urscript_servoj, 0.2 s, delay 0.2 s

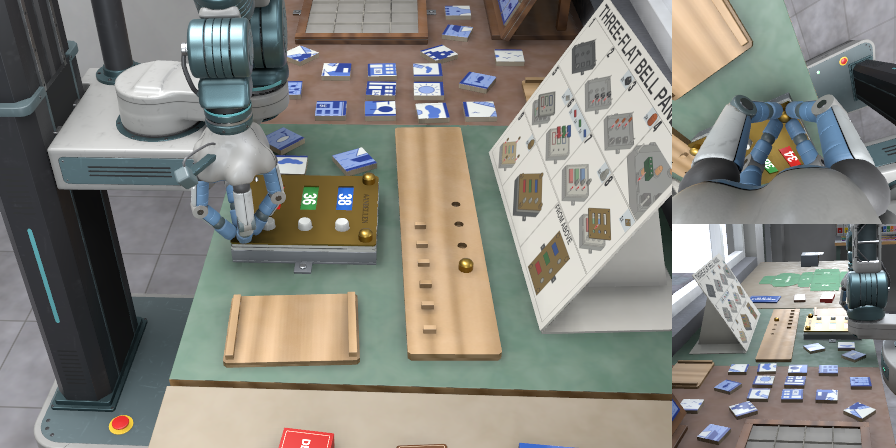R joints 7 79 3 128 0 50 164, 245 -310 54, 0 0 -100, -34 94 0, 13, tips 0 -16 156, 17 0 157, 0 16 157, -16 0 157. Torso joints 500. Base. Camera 457 -1209 725, -7 80 -59, 100 7 -3
servoj([0.1241, 1.3746, 0.0442, 2.2256, 0.0014, 0.8719, 2.8647])
rq_move(234)
set_thumb([0.000, -0.016, 0.156])
set_index([0.017, 0.000, 0.157])
set_middle([0.000, 0.016, 0.157])
set_ring([-0.016, 0.000, 0.157])
set_torso([0.500])
set_base([0.000, 0.000, 0.0000])

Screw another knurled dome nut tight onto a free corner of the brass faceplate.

servoj([0.1283, 1.3757, 0.0387, 2.2273, -0.0049, 0.8755, 2.8274])
rq_move(254)
set_index([0.016, 0.000, 0.156])
set_middle([0.000, 0.015, 0.156])
set_ring([-0.015, 0.000, 0.157])
set_base([0.000, 0.000, 0.0004])
